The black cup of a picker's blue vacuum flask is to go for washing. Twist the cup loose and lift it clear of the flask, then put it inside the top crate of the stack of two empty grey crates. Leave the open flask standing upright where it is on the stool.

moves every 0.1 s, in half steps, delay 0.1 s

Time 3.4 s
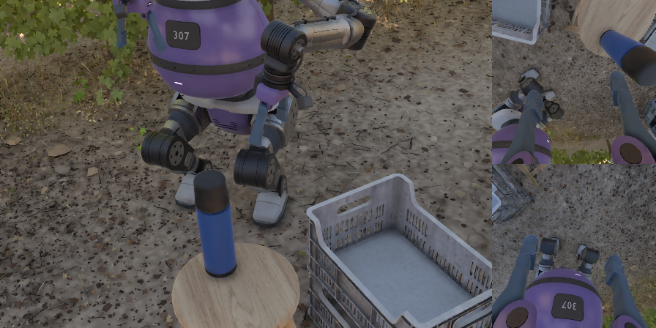C535 R425635573500600500409500541100e363583624 L498662512485598509441498419100e551628571

L448472479487544489500e449470473
L457474483488536488500e457472479
L467478486490528488500e465478485
L477482489495520493500e472482489
L486488493497512496500
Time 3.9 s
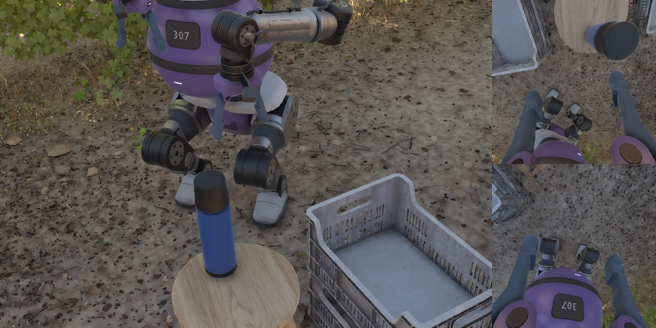C535 R425635573500600500409500541100e363582624 L484655507498600502414499449100e537621563

hold
hold
R509522478489492499500 L496504494497504501500
R520548454476484499500 L489508486498508499500
R530572434464476500500 L481512480500512500500
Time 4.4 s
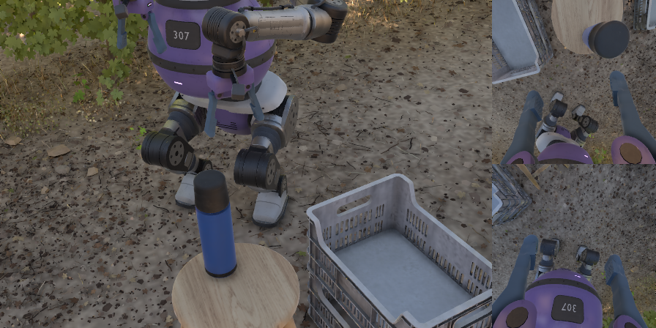C535 R427639570500600494407503537100e364585623 L482654505500600500410500455100e533619562

R536582422456472499500 L478514476500516500500
R540588417453470500500 L479516474500518500500
R540590417453470500500 L477516473500518500500
R540588417452470499500 L477514475500516500500
R540588417452468499500 L477514475497516501500
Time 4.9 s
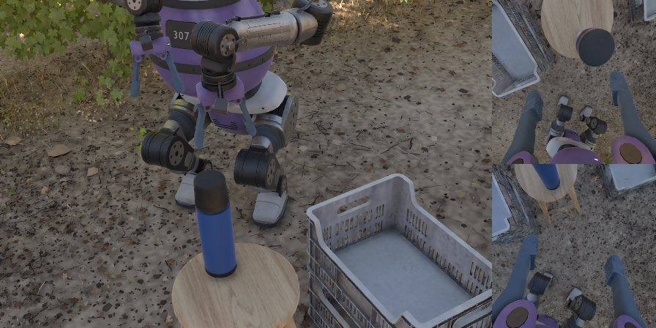C535 R435659551505592460401511512100e368595618 L477658499500600500405500468100e525619560

R541586416452468499500 L479514474496516500500
R543586416452470499500 L480514472496516498500
R542586418453470497500 L477514473496518498500
R540584422453470497500 L479514474496516500500
R536574431456472499500 L482514478496514500500
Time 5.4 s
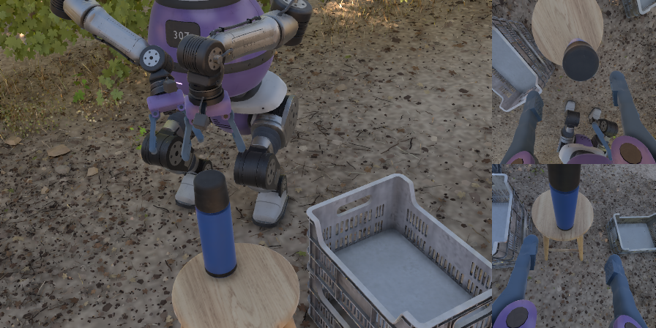C535 R446683528523567429403510478100e377616614 L471662492501600498401500484100e513617559

R536560444464476500500e550628525 L483510480497512501500
R528542460474482498500e545634540 L486506487498508499500
R511534472482490500500e543614543 L491504491498506499500
R498526481488496501500e538572532 L496504494
R497514492 L499502497500502500500
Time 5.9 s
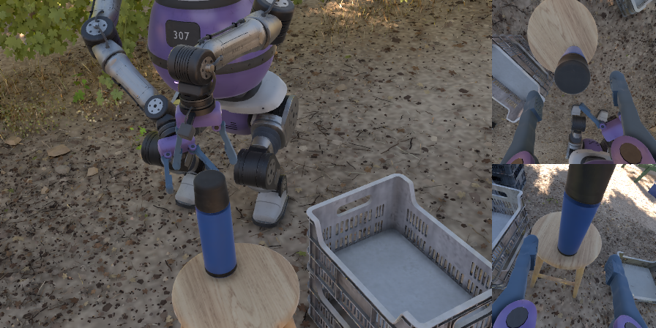C535 R455698513538544419409500457100e391651622 L467665487500600496400500494100e503616560

hold
hold
hold
L502518501500508500500
L503538499500518500500
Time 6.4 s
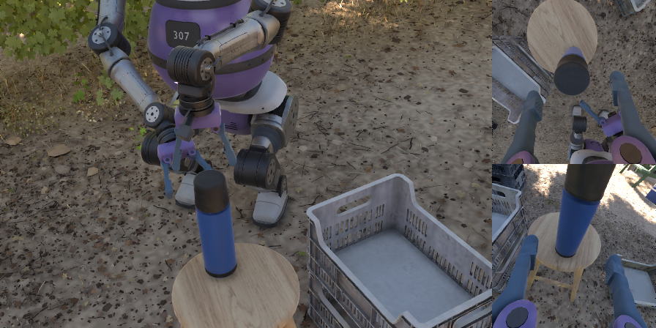C535 R454699513538543418410500457100e392652623 L466665487500600496400500496100e504617560

L504552500502526501500
L504554502502528501500
L502550501500526500500
L502544501501522498500
L502534501501516498500
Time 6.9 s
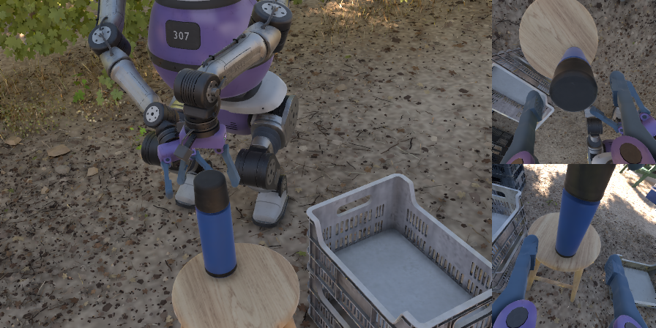C535 R454699513538543418409500457100e392652623 L467679487499600497402500519100e503623560

L502522501500512500500
L500510500
L500504500
hold
hold
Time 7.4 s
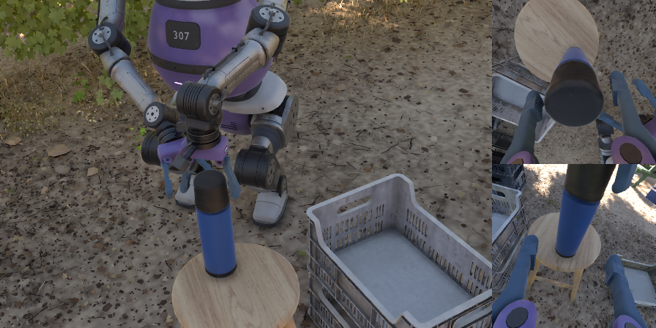C535 R454699513538543418410500457100e392652623 L468683487500600498403500526100e502624561

L500500500500500500460
L500500500500500500460
L500500500500500500460
L500500500500500500460
L500500500500500500460
L500500500500500500490
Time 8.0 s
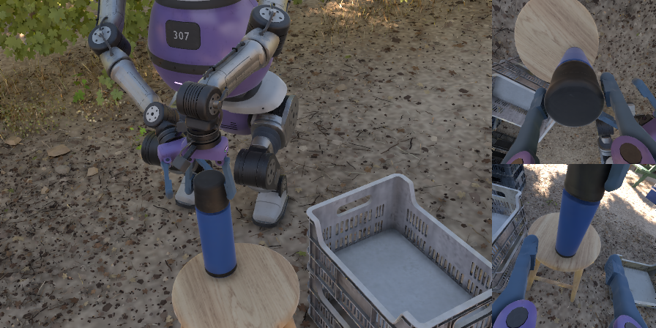C535 R454699513538543418410500457100e392652623 L468683487500600498403500526077e502624561

L500500500500500500490
L500500500500500500490
L500498500
L500488500
L500476500
L498468499
L498468499
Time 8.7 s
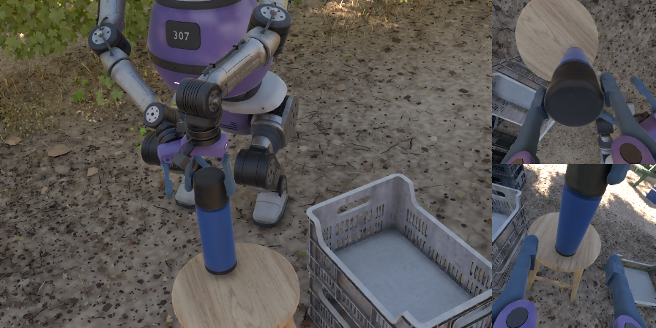C535 R454699513538543418410500457100e392652623 L468679487500600498403500526076e503623560

L500480500
hold
hold
L500496500
hold
hold
